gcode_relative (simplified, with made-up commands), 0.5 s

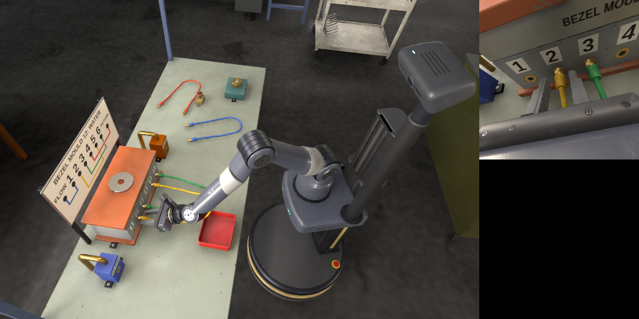R 752 61 905, 85 -26 -46, -30 -95 -1, 32. Base. Camera 523 639 1975, -13 -60 -79, -99 16 4

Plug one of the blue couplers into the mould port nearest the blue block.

G91 G1 X-54.9 Y-45.8 Z47.8 A-0.5 B3.4 C-0.9 S35.2
